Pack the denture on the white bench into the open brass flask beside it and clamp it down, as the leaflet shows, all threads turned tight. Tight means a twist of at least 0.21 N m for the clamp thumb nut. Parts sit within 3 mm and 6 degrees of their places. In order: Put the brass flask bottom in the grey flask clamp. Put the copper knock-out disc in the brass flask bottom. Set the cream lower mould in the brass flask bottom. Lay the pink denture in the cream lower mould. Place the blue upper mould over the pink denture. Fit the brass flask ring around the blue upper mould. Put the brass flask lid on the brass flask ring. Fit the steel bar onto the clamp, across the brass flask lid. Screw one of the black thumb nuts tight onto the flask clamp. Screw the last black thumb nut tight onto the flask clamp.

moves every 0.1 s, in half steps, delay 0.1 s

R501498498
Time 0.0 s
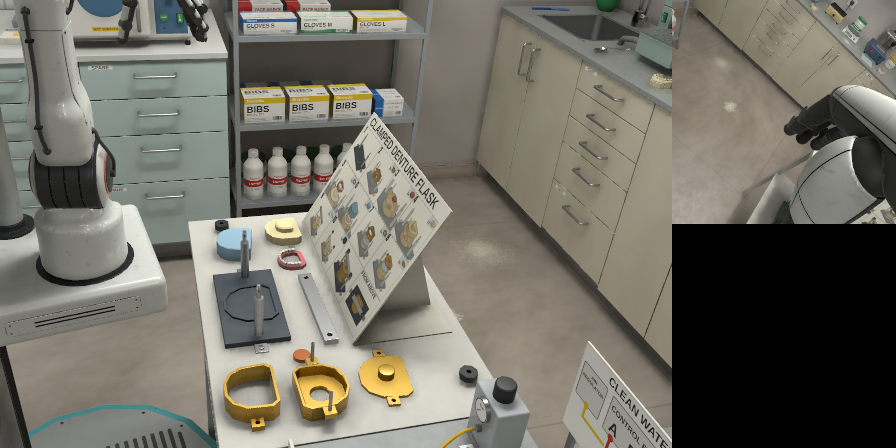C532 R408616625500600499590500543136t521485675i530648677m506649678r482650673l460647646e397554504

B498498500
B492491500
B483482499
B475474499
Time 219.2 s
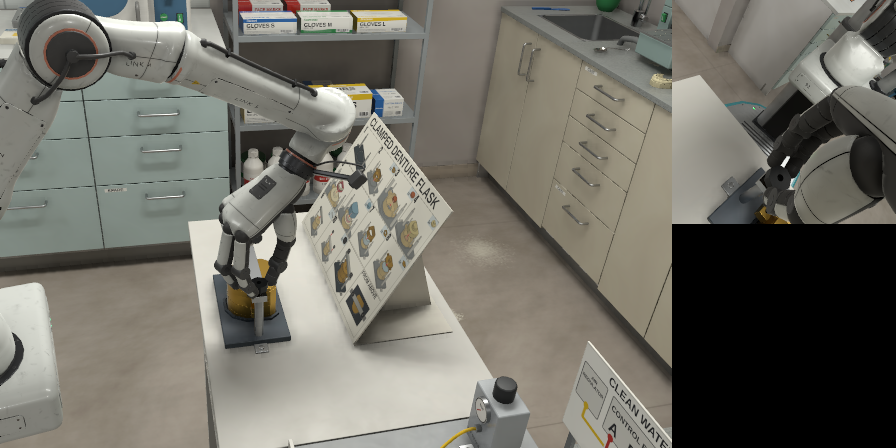C532 R479676484499600499410499457021t521546676i534588678m509589678r486561579l469559572e422572461

R499496494502586500500t501511497i498493498m500495498
R497496497504568499500t501510497
R497496497504546499500i498494498
R498496499502524500500t501509497m500496498
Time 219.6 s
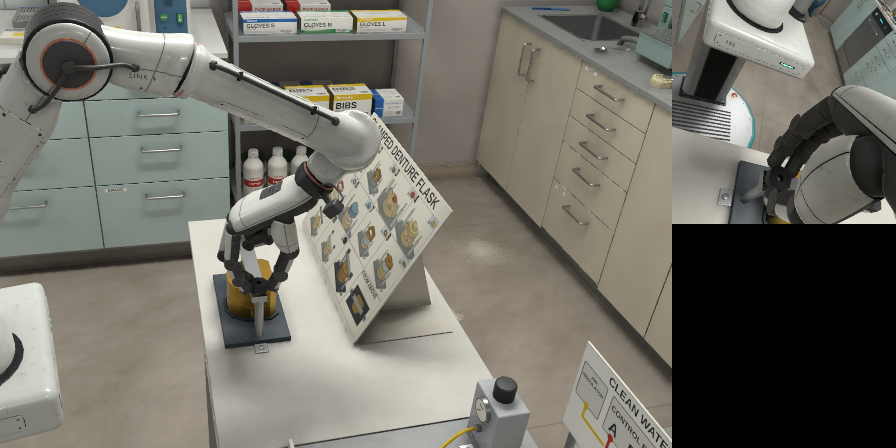C532 R479675484499600499401499514022t521546676i534588678m509589678r486561579l469559572e422571454

R498496499502508500500
Rt502511497m500495498
Rt502514497i499492498m500494498
Rt502516495i498491497
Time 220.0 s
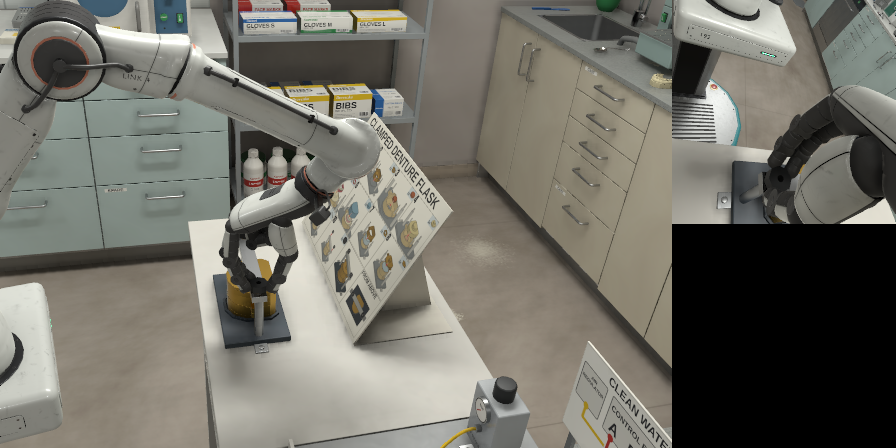C532 R479676484499600500402499521021t521546676i534588678m509589678r486561579l469559572e422571453

Rm500493497
Rt502514496i498492497m500494497
R498494499t502513497m500494498
hold
Rt502514496
hold
Rt501513496i499493498
Rt501506498i499496499m500497499
R498494499500498500500t500499500i499500500m500499500
Ri500501500m500501500
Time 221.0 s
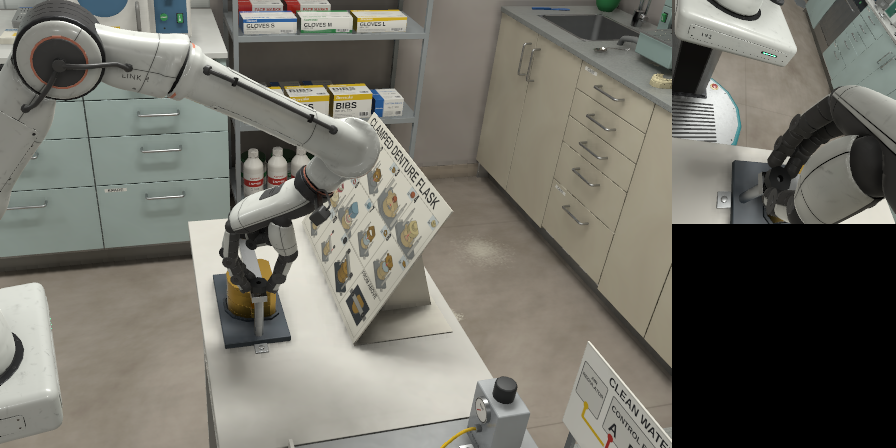C532 R478675484499600500402499520023t521545676i534589678m508589678r486561579l469559572e422570453

Rt500499500i500502500m500502500
R500496498500490500500t500499500i500502500m500503500
R500498498500474500500t500498500i500503500m500503500
R498500500500452500500t500495500i500504500m500504500r500497504l501498505
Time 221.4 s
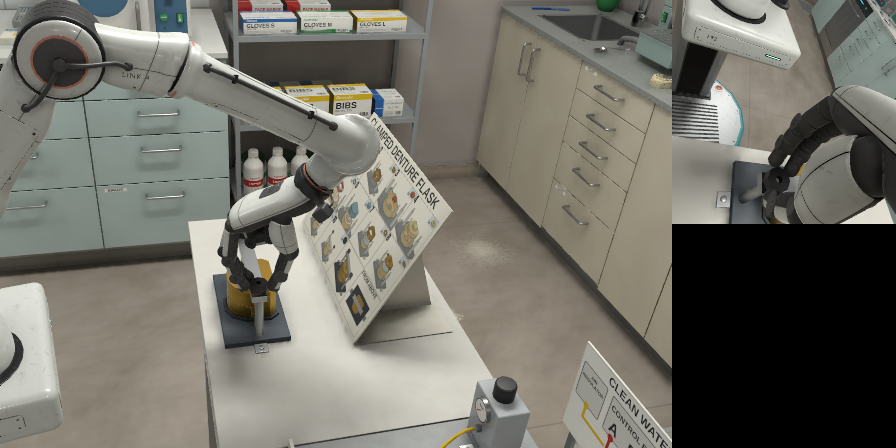C532 R479675484500600501401499511028t521543676i534592678m508592678r486561579l469559572e422571454

R498502500500428500500i500503500r500496505l500498505
R497502503498412500500r500498509l501497508
R497500503498404500500r500499505
R497498503498398500500r500500504l500500504
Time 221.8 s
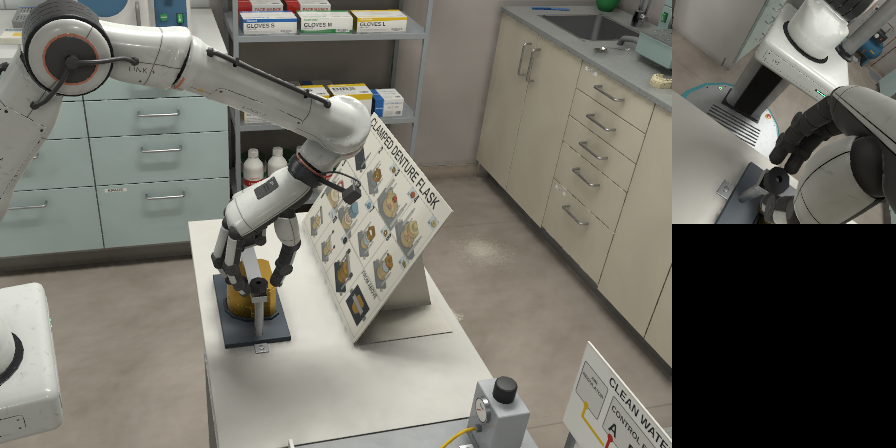C532 R478675484499600501413500452035t521539676i534595678m508595678r486558588l469556580e420571461

R498498500498398500500r500500503l501500502
R496500499498398499500r500500503l501500502
R496500499498400499500r500500503l501500502
R496498499498398499500r500500503l500500502
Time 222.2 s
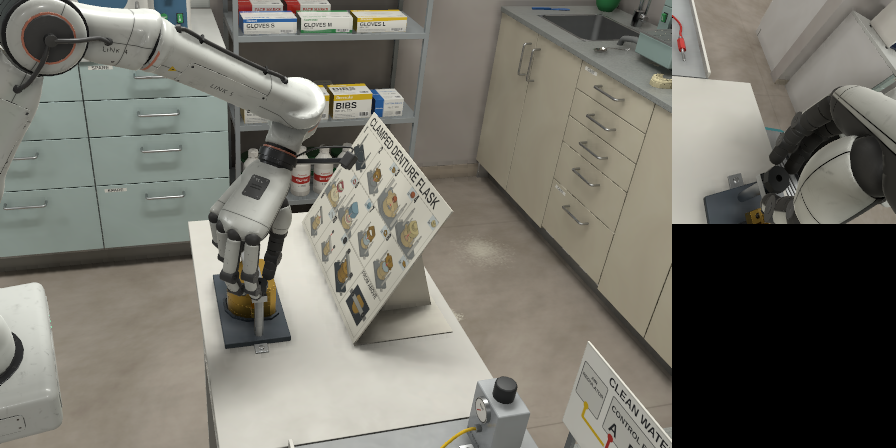C532 R478675484498600501471500404035t521539676i534595678m508595678r486557591l470556583e408565463

R496496499498398500500
R496496499498398500500
R495498497500400498500
R495498497501400498500
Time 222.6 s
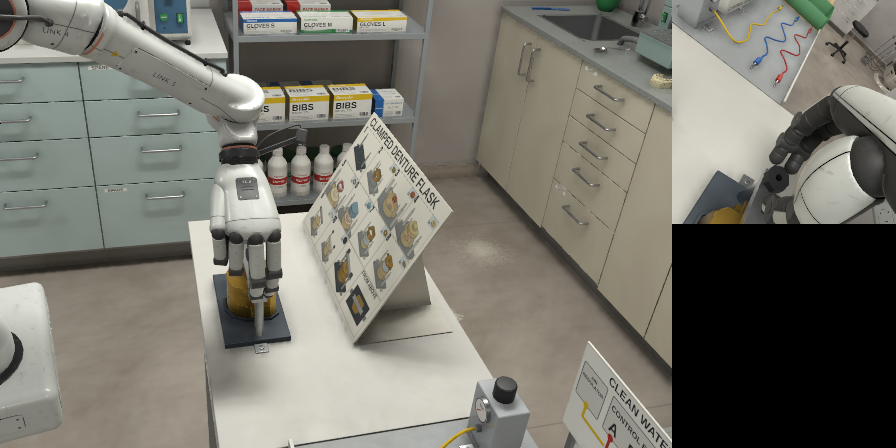C532 R478675484498600498545500411035t521539676i534595678m508595678r486557593l469556584e392558454

R495498497502402500500
R495498497502408500500
R497498495502410500500
R497498495501418498500
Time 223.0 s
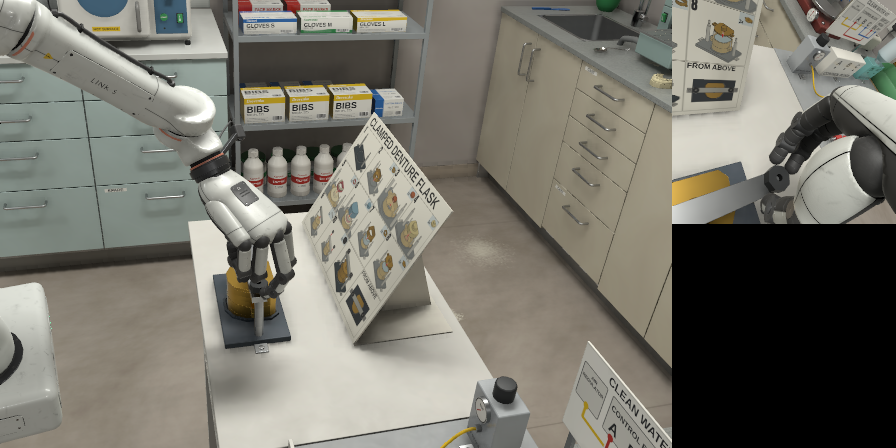C532 R477675484497600498593502462035t521538676i534595678m508595678r486557593l469556584e377554441

R497498497501426498500
R497500497502438500500
R499498496504454499500
R499498496504464499500
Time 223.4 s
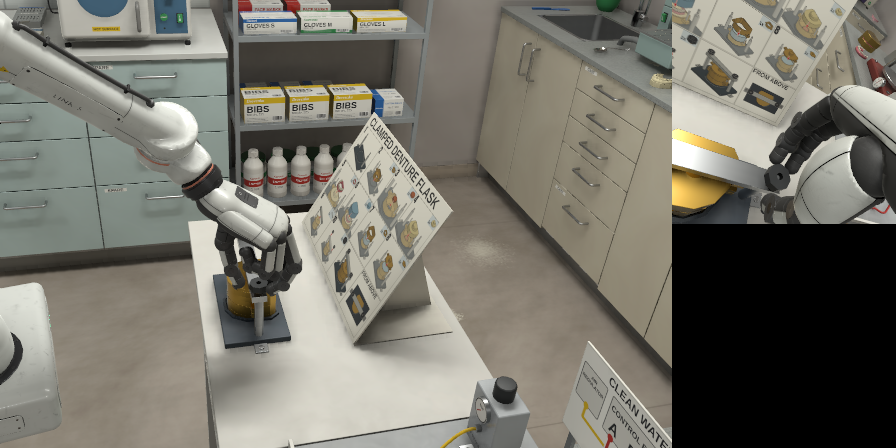C532 R477675484498600497600502509035t521538676i534595678m508595678r486557593l469556584e369554436

R500498498502470500500
R501498498502476500500
R501498498502480500500
R500500498502482500500
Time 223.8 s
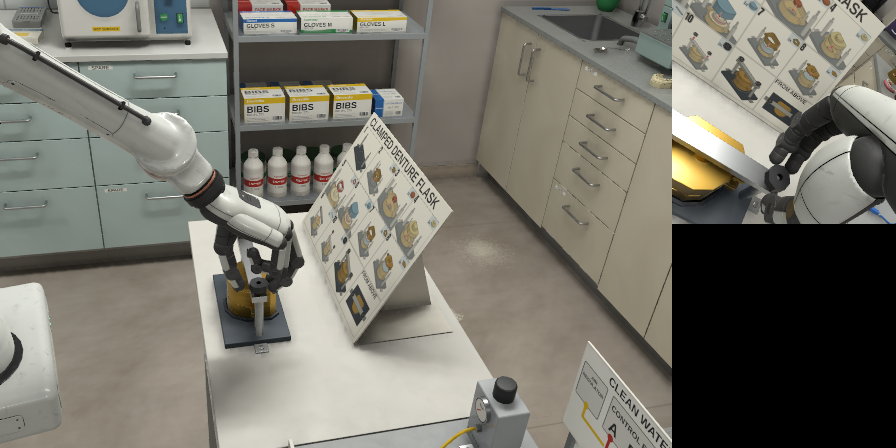C532 R477675484499600498596501529035t521538676i534595678m508595678r486557593l469556584e368554436

R500500498502482500500
R500500498500484500500
R500500498500484500500
R500500498500482500500
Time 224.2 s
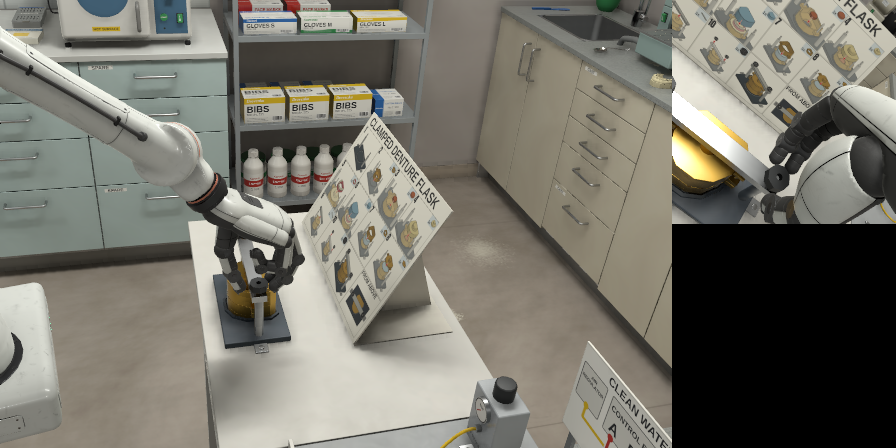C532 R477675484500600498591501541035t521538676i534595678m508595678r486557593l469556584e368554436

R501498498502482500500
R500498498502482501500
R500498500500478502500
R500500500500474500500
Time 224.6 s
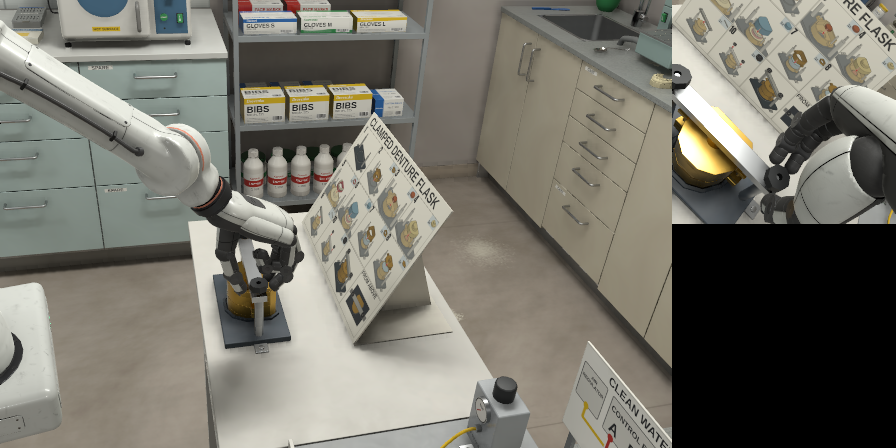C532 R477675483499600498584502554035t521538676i534595678m508595678r486557593l469556584e370554437

R500500498500472500500
R499498496500468500500
R501498498502464500500
R501500498502456501500
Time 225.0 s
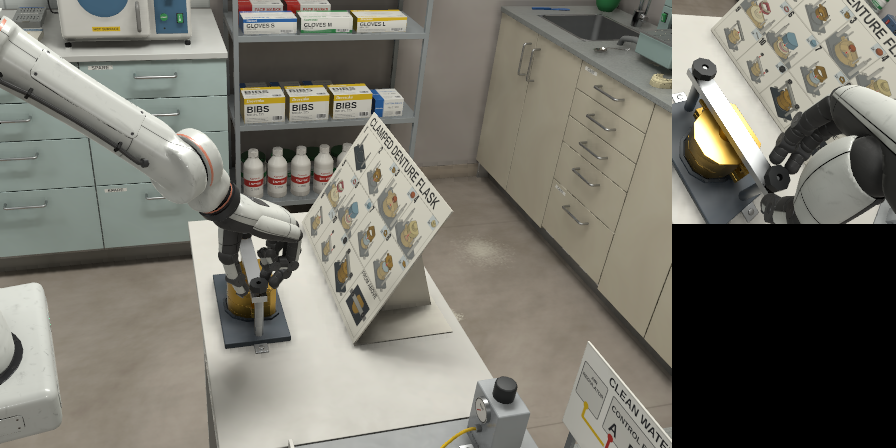C532 R477675483500600499569501573035t521538676i534595678m508595678r486557593l469556584e373554438

R501500498500448502500
R501500498500440500500
R501502498500430502500
R501502498500422502500
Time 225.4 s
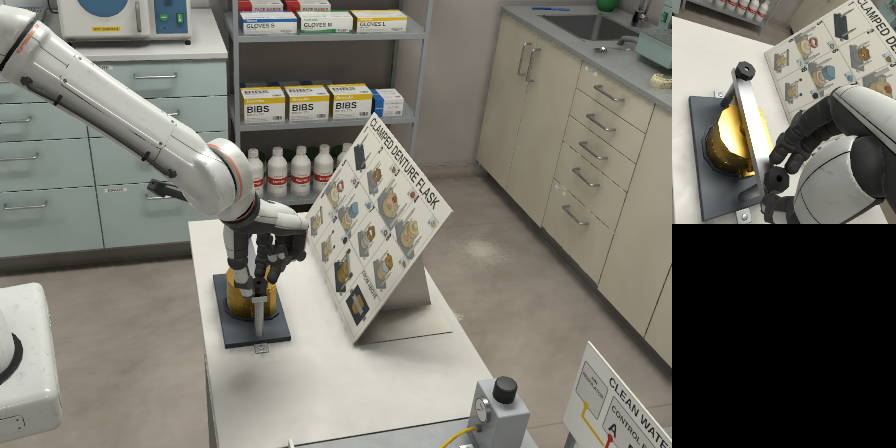C532 R477675484501600499530500595035t521538676i534595678m508595678r486557593l469556584e386555440

R501502498500416502500
R501502498499412502500
R501502498499412504500
R500502498499422504500
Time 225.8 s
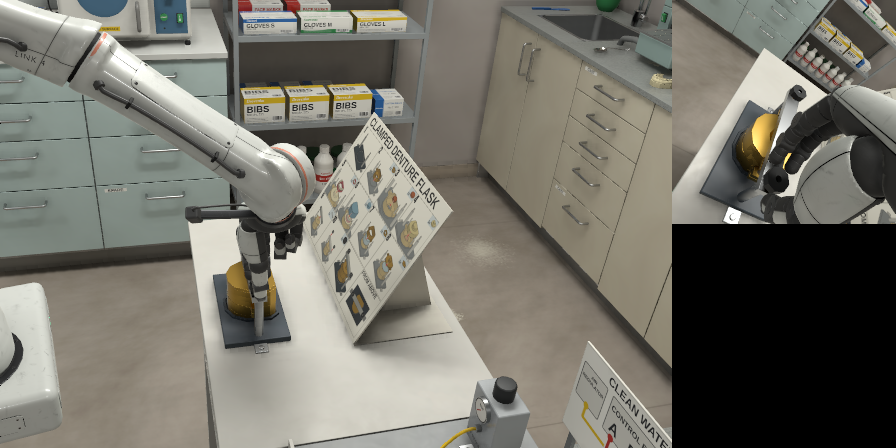C532 R478675484501600501466500594035t521538676i534595678m508595678r486557593l469556584e404560442

R500502498497440503500
R500502498497462503500
hold
hold
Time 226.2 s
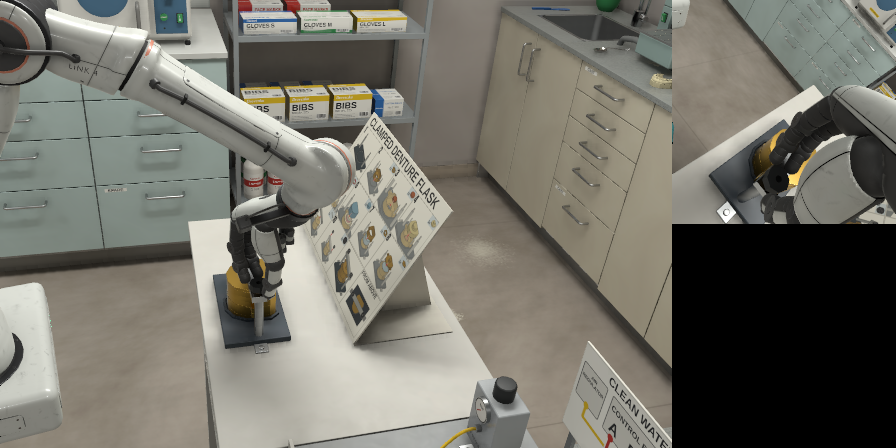C532 R478675484500600500439500579035t521538676i534595678m508595678r486557593l469556584e412564445

R497498497
hold
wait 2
R498502499
hold
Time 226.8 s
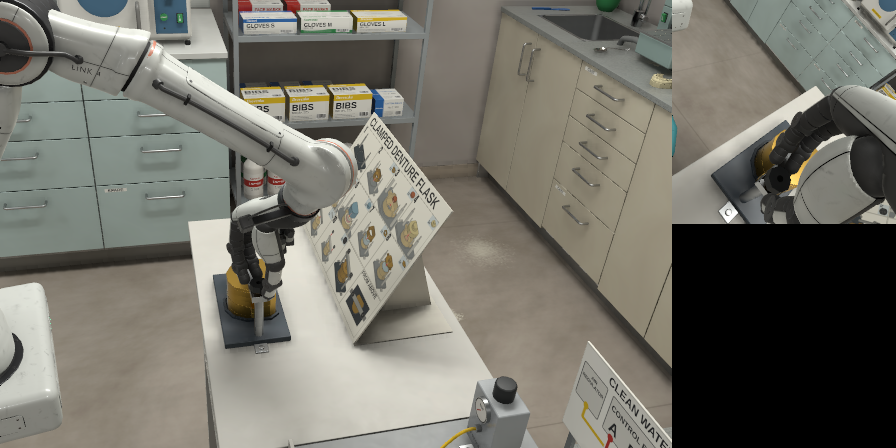C532 R478675483500600500439500579035t521538676i534595678m508595678r486557593l469556584e412564445

hold
hold
Rt500504500i500495500m500494500
hold
R500498498500502500500i500495500m500494500
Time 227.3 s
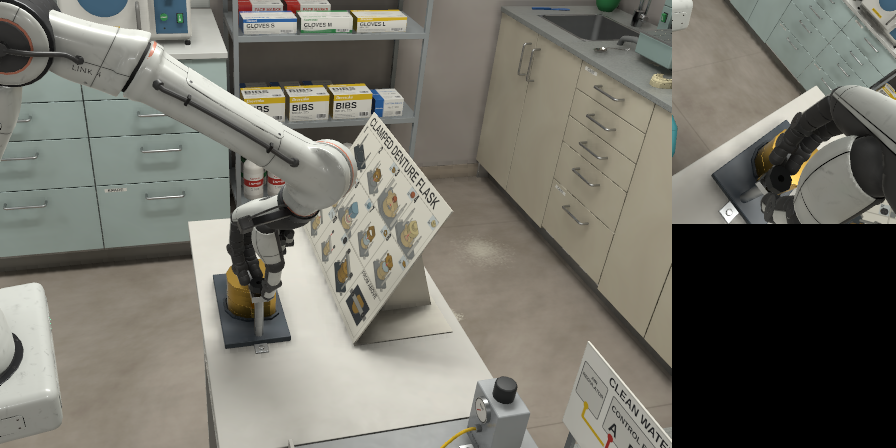C532 R478676483500600500439500579029t521541676i534591678m508591679r486557593l469556584e412564445

Rt500503500i500496500m500499499
Rt500503500
R500500498500502500500t500499500i500499500m500497499
R500498498502516500500t501505498i499496498m500494498r500500499l501500499
R498498499502536500500t501514496i498492497m500490497r500500496l501501496
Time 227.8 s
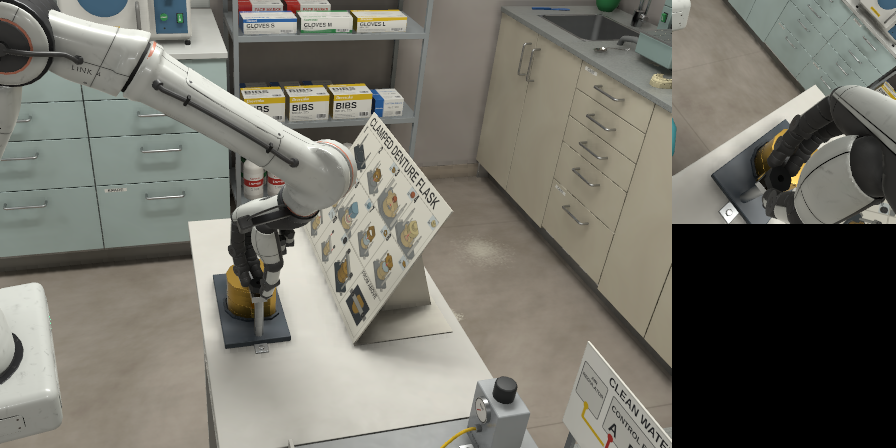C532 R478676484499600500442500581025t521543676i534589678m508591678r486557593l469556584e412563444

R498496499500560498500t502521493i498489496m500488495
R498496499500580498500t502522493i498488496m500487495r500500496l501501496
R498496499501588498500i498488496r500500496l501501497
R498494499501588498500r500500496l500501497
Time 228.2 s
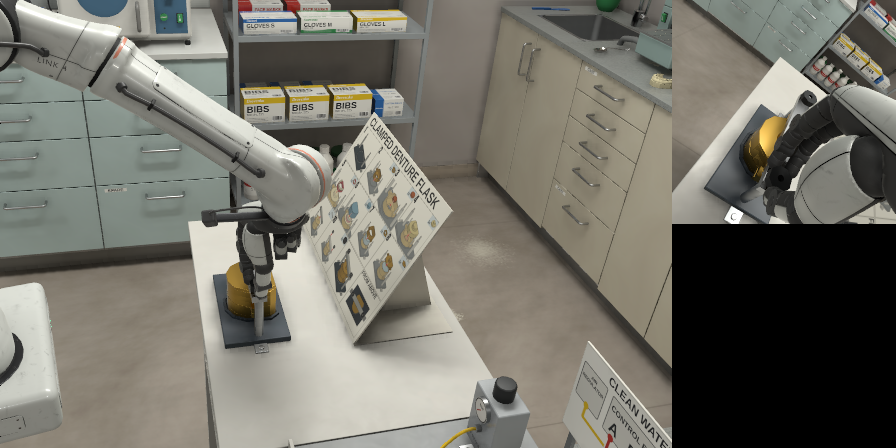C532 R478676484499600499486500599021t521546675i534588677m509589678r486557589l470557580e398558441

R498494499501584496500r500501496l500501497
R498494499501578496500t502520494i498489497r500501496l500501497
R498494499501570496500
R498494499500560498500t502519494m499489495r499501496l500501497
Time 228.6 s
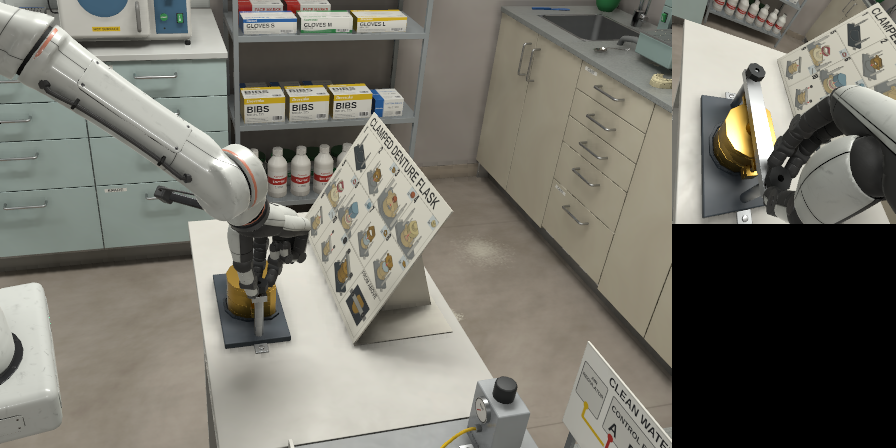C532 R478676484499600500546501589021t521546675i534588678m509589678r486558584l470559575e381554439

R498494499500552498500t502517495i498490497m499489496l500501497
R498496499499546496500t501515495m500490496r499501497
R498496499499538496500t501514496i498491497r500502498
R498496499500532498500
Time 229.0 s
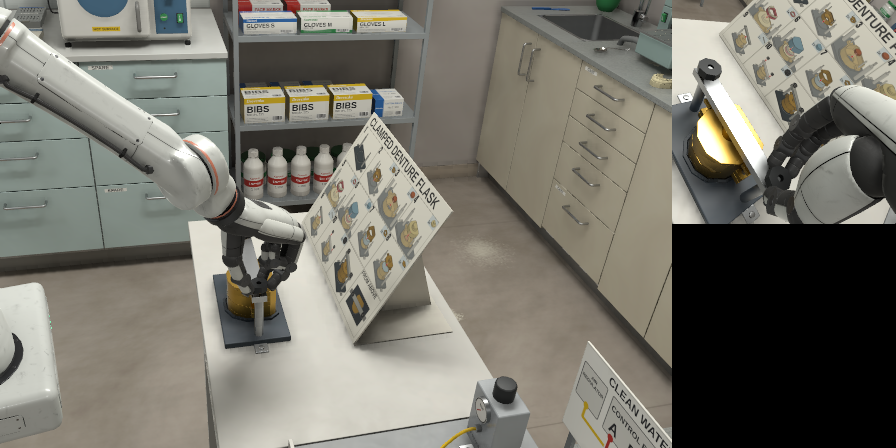C532 R477676484499600500575501566021t522546675i534588678m509589678r486559580l469560572e372554438

R498496499500528500500t501513496m500491496r500502499
R498496499500524500500
R498496499498520499500i498492497
R498496499498520499500
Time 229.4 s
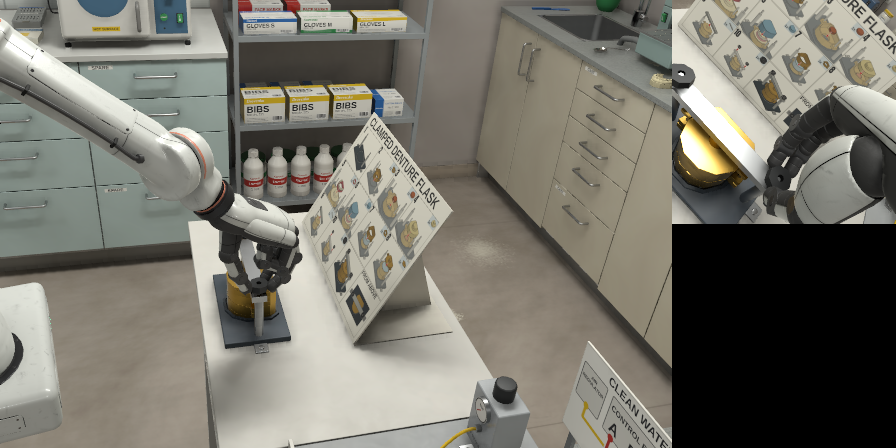C532 R477676484499600500587501550021t522546675i534588678m509589678r486561579l469560572e369554437

R498496499500518500500
R498496499500518500500t501515496i498490498m499490496
R498496499500516500500t501516495i498490497m499489496
R498496499500516500500
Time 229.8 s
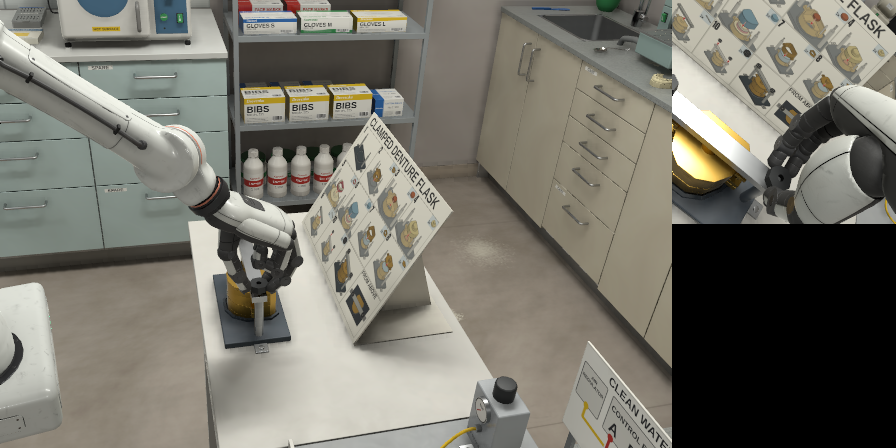C532 R477676484499600499593501537021t521546676i534588678m509589678r486561579l469560572e368554436

R498496499500518500500t501515496
R498496499500520498500t502514496i498491497m500490496
R498496499498522499500
R498496499498526500500
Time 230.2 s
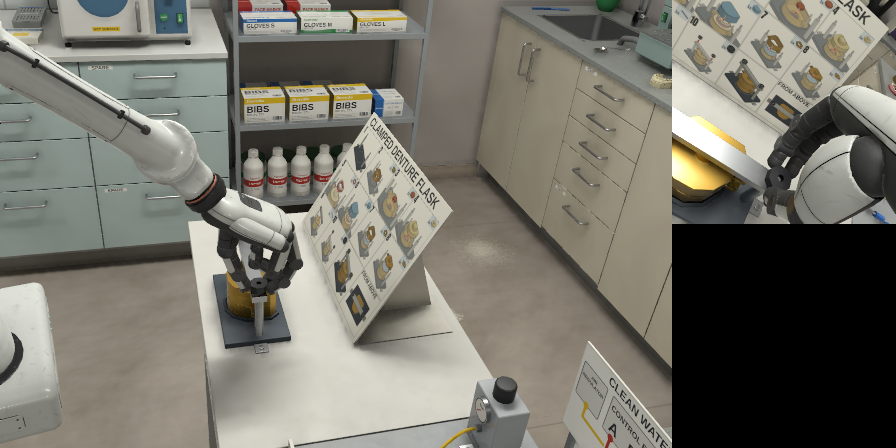C532 R477676484500600500597500524021t521546676i534588678m508589678r486561579l469560572e368554436

R498496499500532500500t501513496
R498496499500538500500m500491496
R498496500498550500500
R498496500498562500500
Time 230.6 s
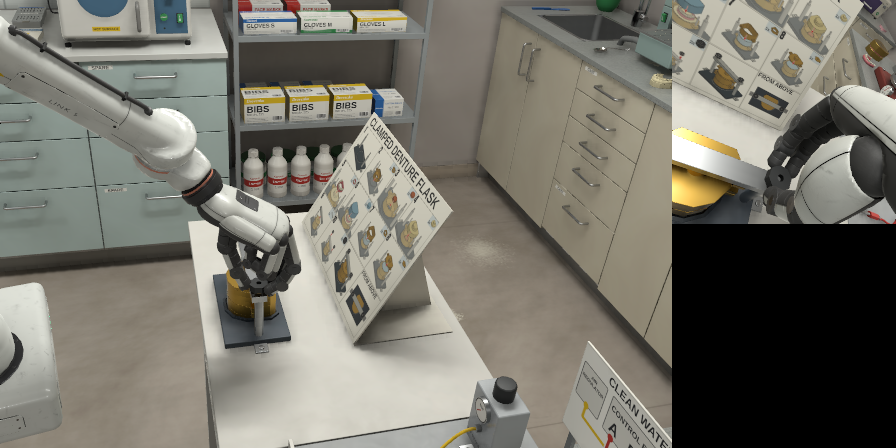C532 R477676484499600500600501498021t522546676i534588678m508589678r486561579l469560572e371554437

R498496500500572500500
R500496500500582500500
R500496500498590500500
R500496502498594500500
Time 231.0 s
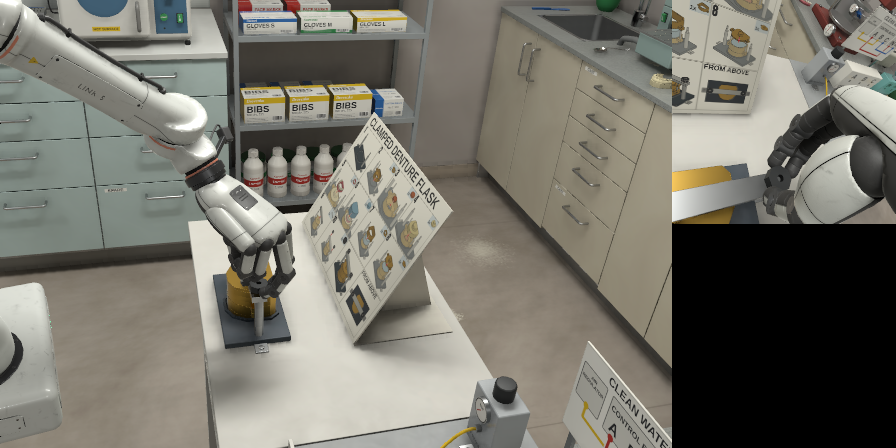C532 R478676484499600500583501444021t522546676i534588678m508589678r486561579l469560572e382555445

R500496502499598502500
R500496500499600502500
R500496500499600502500
R500496500499600502500
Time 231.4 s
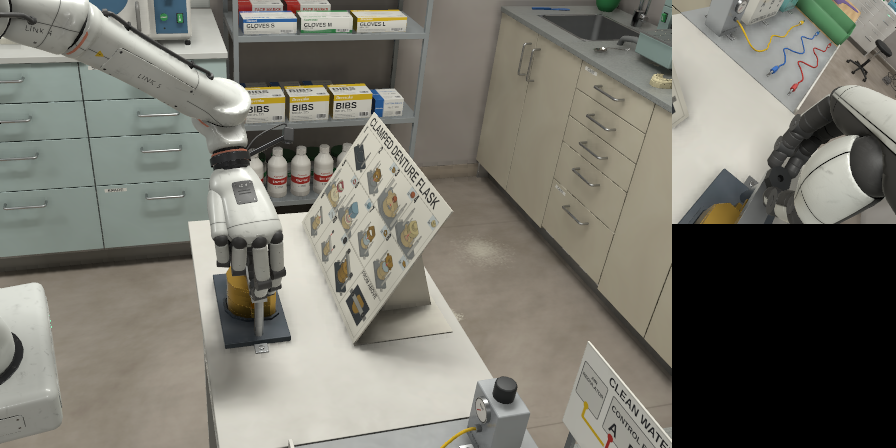C532 R478676484500600500523500403021t522546676i534588678m508589678r486561579l469560572e399561459

R500496500500600502500
R500496498500600502500
R500496498502600501500t500514495m500490496
R501496498502600501500
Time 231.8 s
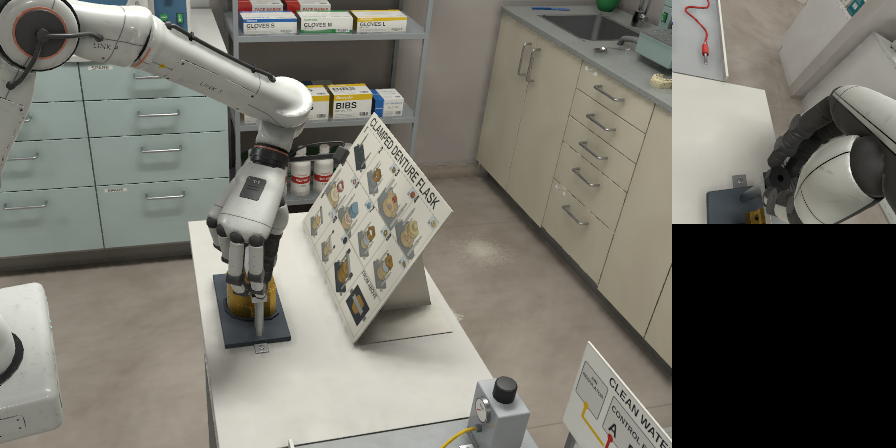C532 R478676484500600500449499414021t522546676i534588678m508589678r486561579l469560572e414569464

R501496498502600501500
R500496498502598501500t501516495i498490497m500489496
R499496496502594501500t501518495i498489497
R499494496504588499500t501519494m500488495
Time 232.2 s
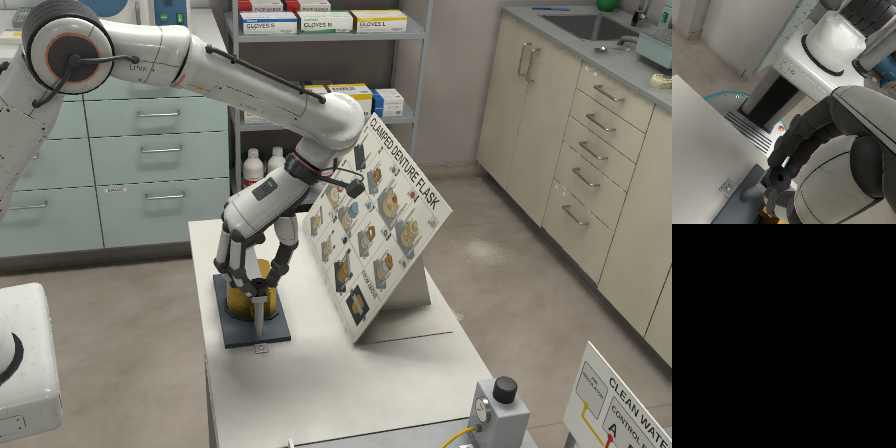C532 R479676484499600500404499473021t522546675i534588678m509588678r486561579l469560572e423572459

R499494496504570499500
R500494498502548500500t501517495
R500494498502524500500t501516495i498490497m499489496
Rt500515496
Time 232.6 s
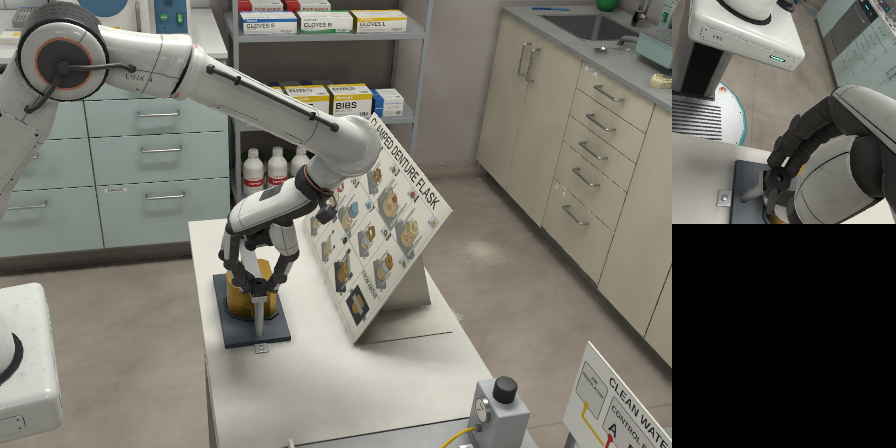C532 R479676484499600500402499520021t521546675i534588678m509589678r486561579l469560572e422571453

Ri498491497m499490496
Rt500514496
Rt500510497i499493498m500493497
Rt500503499i500498499m500498499
R500496500500496498500t500499500i500501500m500501500
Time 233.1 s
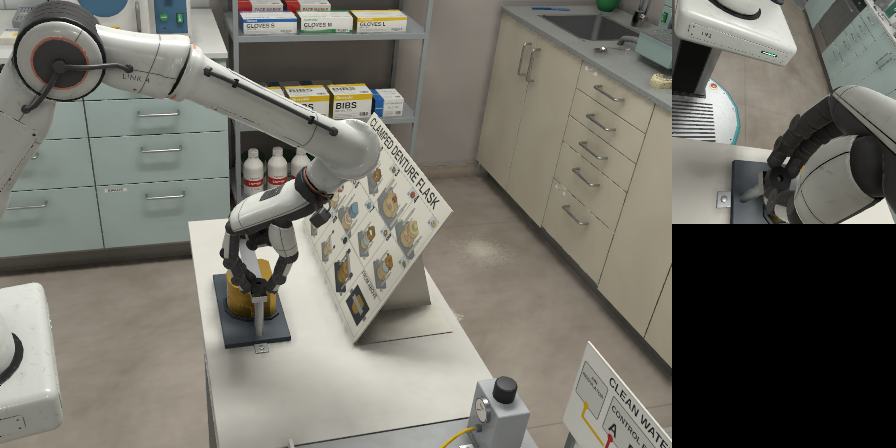C532 R479676484499600501402499521022t521546676i535588678m508589678r486561579l469560572e422571453

Rt500499500m500501500
R500496498500494500500t500498500i499501500m500501500
R498496499500482500500t500497500i499502500m500502500
R498498500500464500500t500496500i500503500m500503500
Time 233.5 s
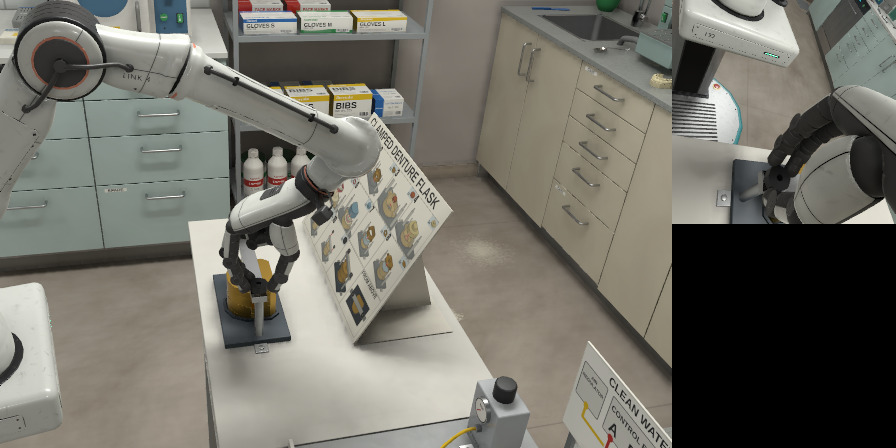C532 R479675484500600501401499514027t521543676i534591678m508591679r486561579l469560572e422571454

R498500500500440500500t500498500i500503499m500503499
R498502500500418500500
R496500501498406499500t500499501i500501500r500498506l501498505
R496500501498400499500t500498500m501501500r500498505l500498504
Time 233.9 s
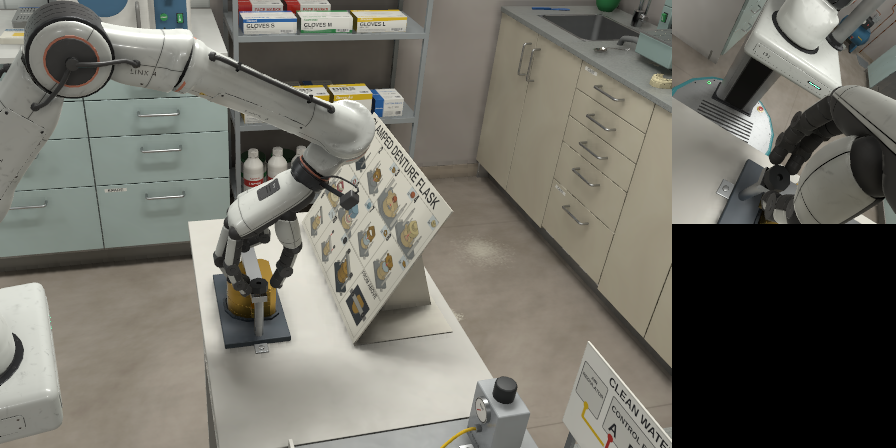C532 R479676484500600502409500459032t521541676i534594678m508594678r486560580l469559573e421572460

R496498501498400500500t500498500r500497510l501497508
R496498501496398501500t500498500r500499506l500499505
R496498501498398499500r500500505l500500504
R496498499498398499500r500500503l500500502
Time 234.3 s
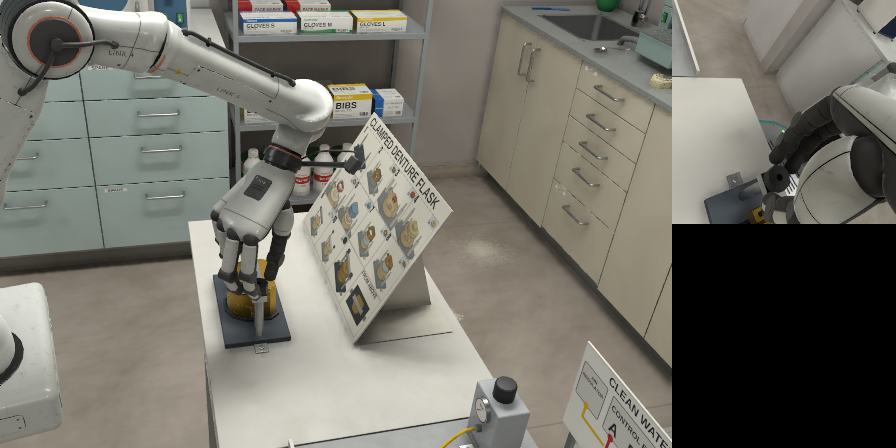C532 R478676485498600501462501407035t521539676i534594678m509595678r486558590l469557581e410566464

R495498497498400499500r500500503l501500502
R496498499498400499500r500500503l501500502
R496498499500400498500r500499502l501500502
R495498497500400498500l500499501
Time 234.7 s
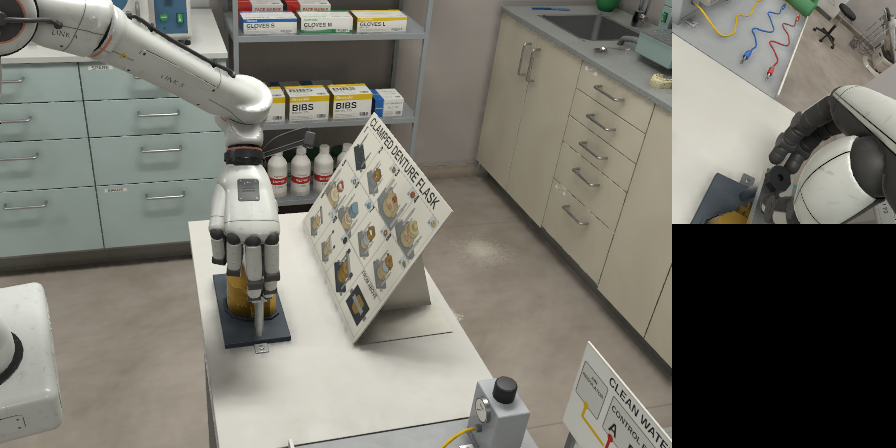C532 R478676485498600500536501407035t521538676i534594678m509595678r486558593l470557583e395559456

R497498495500400498500l500499501
R495498495501402498500
R495498495501408498500
R495498495501414498500
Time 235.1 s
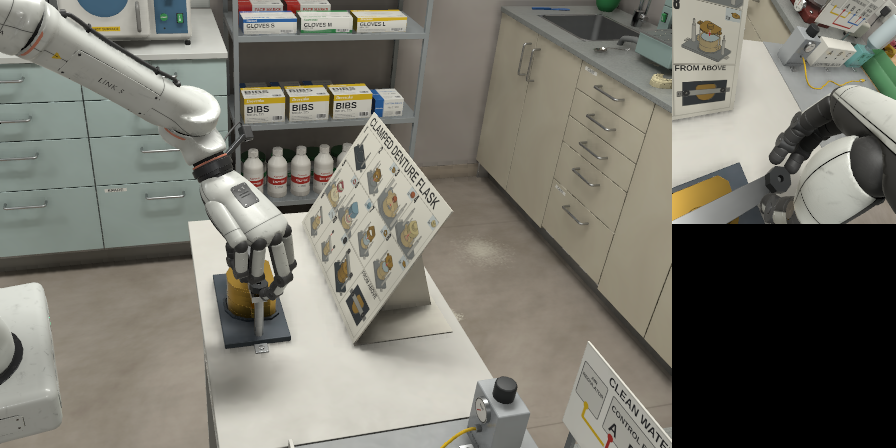C532 R478676484498600499589501455035t521538676i534594678m509595678r486557594l469556584e379554442

R497498497501424498500
R497498497501432498500
R499498496502444500500
R499498496502456500500
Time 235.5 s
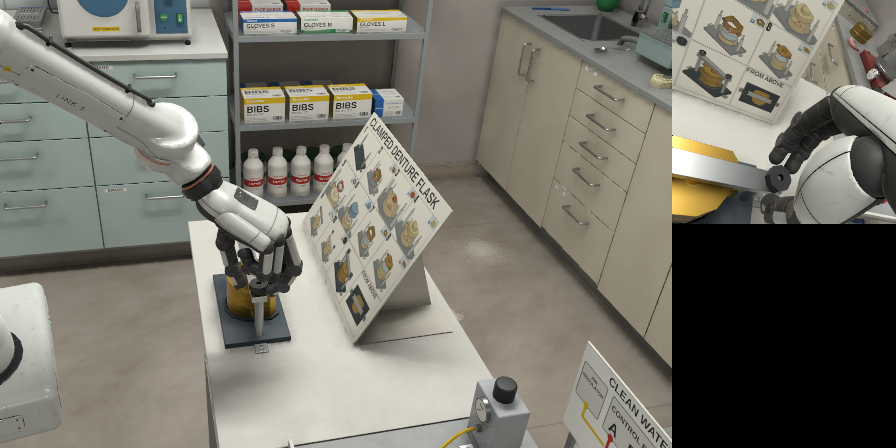C532 R477676484499600499600501504035t521538676i534594678m509595678r486557594l469556584e370554436

R499498496501466498500
R500498498501472498500
R501498498502478500500
R501500496500480500500
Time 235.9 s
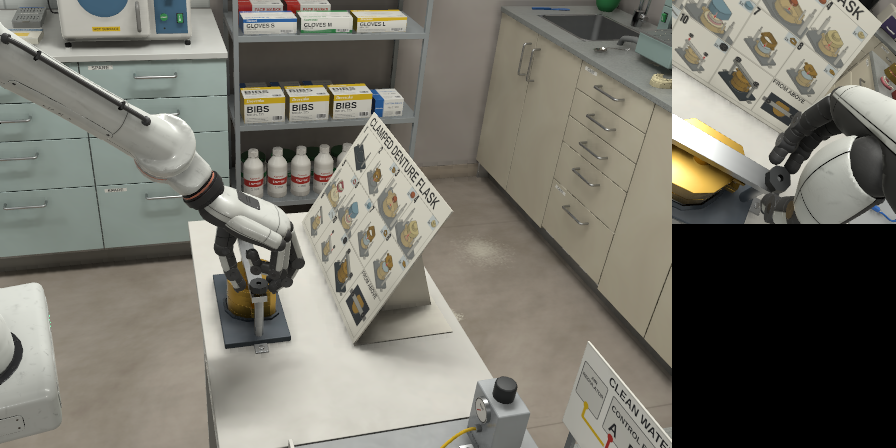C532 R477676484500600499596501526035t521538676i534594678m509595678r486557594l469556584e368554436

R500500498500482500500
R500500498502484500500
R500498498502484500500
R500498498500482502500
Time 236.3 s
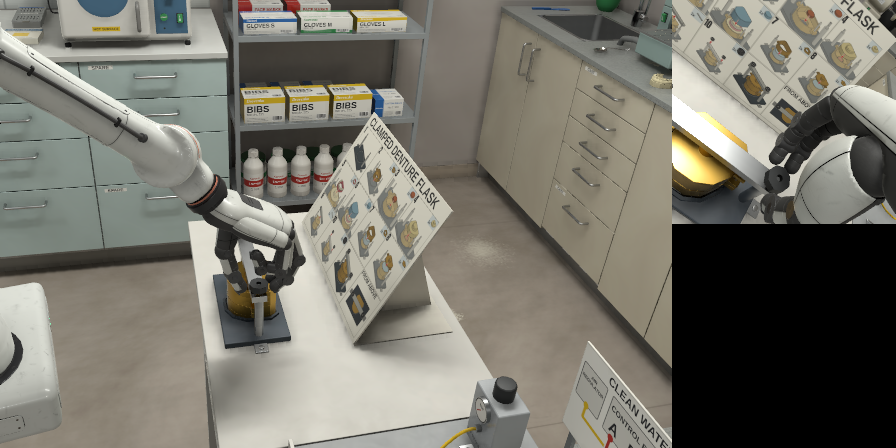C532 R477676484500600499592500539035t521538676i534594678m509595678r486557594l469556584e368554436

R500500498500482502500
R502500500500482500500
R500498500500480500500
R500498498500478500500
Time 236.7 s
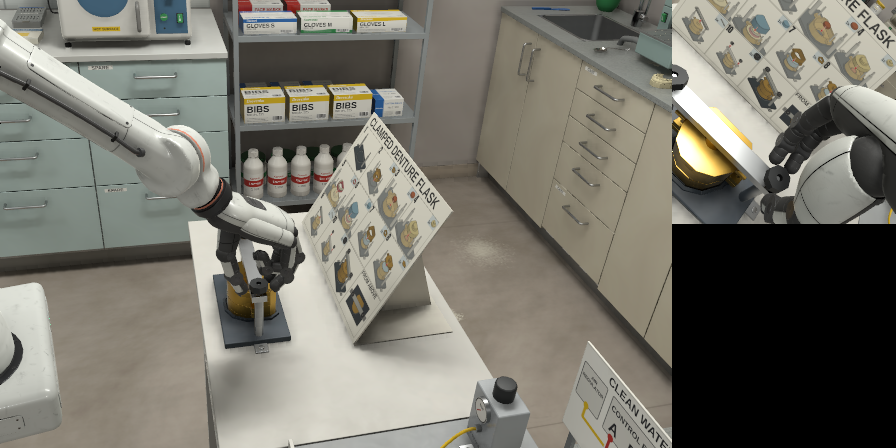C532 R477676484499600499586501552035t521538676i534594678m509595678r486557594l469556584e370554437

R500500498502476500500
R500500498502472500500
R500498498500466500500
R501498498500460500500
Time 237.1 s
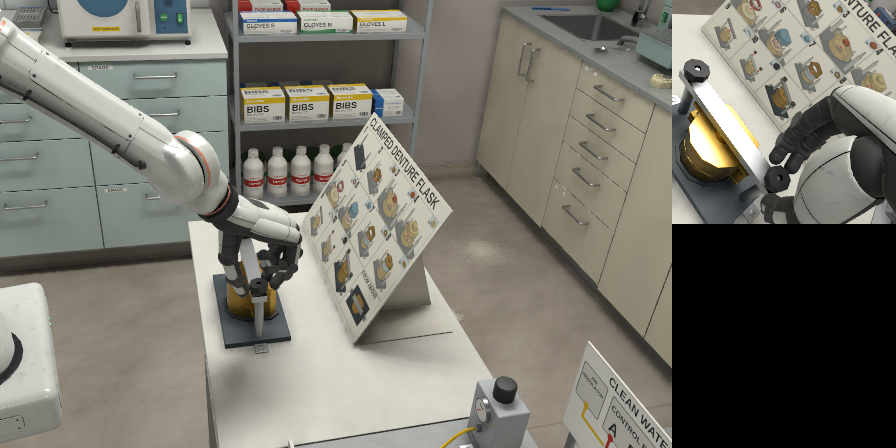C532 R477676484500600499573500569035t521538676i534594678m509595678r486557594l469556584e373554438

R501500498500454500500
R501500498500446500500
R501500498500436502500
R501500498500430502500
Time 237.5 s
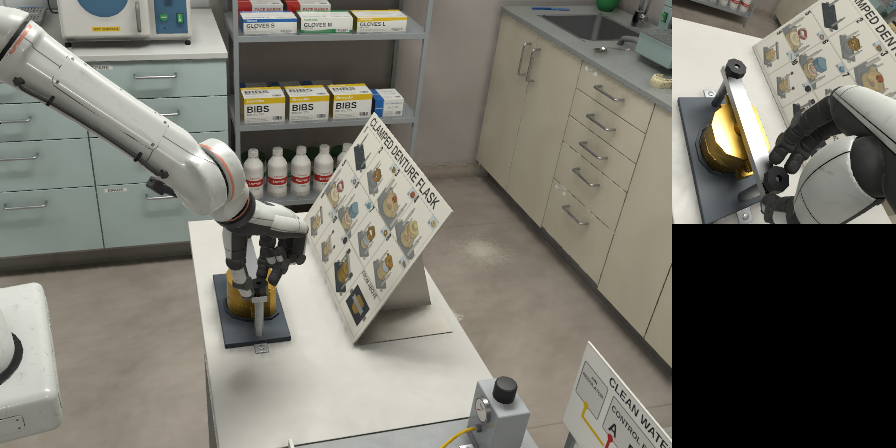C532 R478675484501600499539500592035t521538676i534594678m509595678r486557594l469556584e383555439

R501502498500422502500
R501502498500414502500
R501502498499412502500
R500502498499416502500
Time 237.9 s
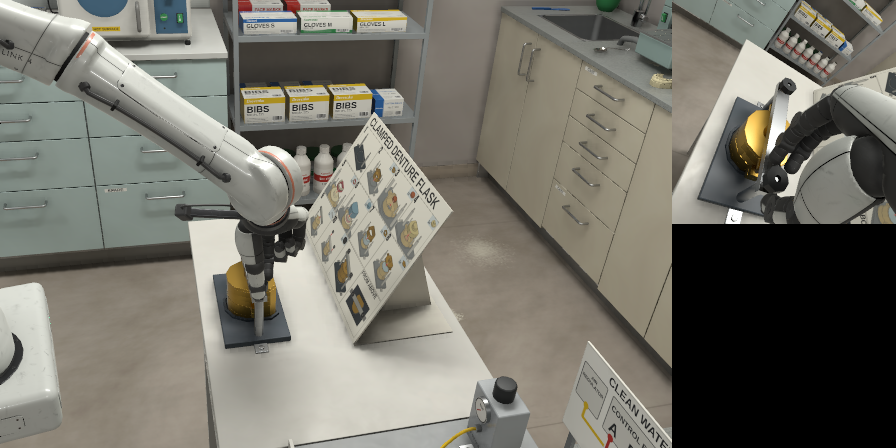C532 R478675484502600501478500598035t521538676i534594678m509595678r486557594l469556584e401559441

R500502498499430502500
R500502498499448502500
R500500498497472503500
R498500499497490503500
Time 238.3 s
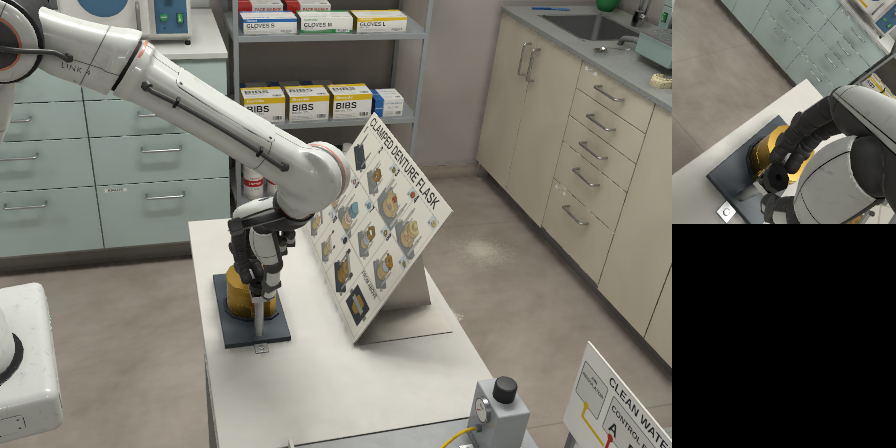C532 R479675484501600501442500582035t521538676i534594678m509595678r486557594l469556584e411563444

R498500499499498502500
hold
Rt500501500i500498500m500498500
Rt500504500i500495500m500495500
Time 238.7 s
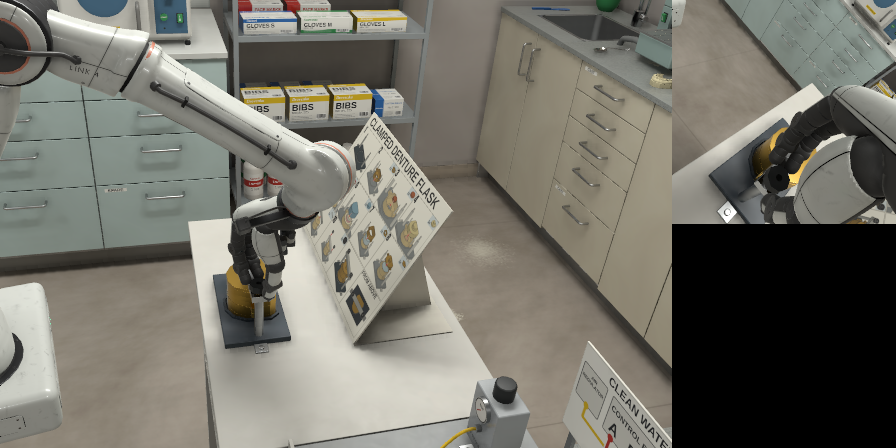C532 R479676484500600501442499581034t521539676i534594678m509595678r486557594l469556584e412563444

R498498499500502500500
Ri499495500m500495500
Rt500503500i499500500m500496500
Rm500501500
R499500496500502500500t500503501m500501500
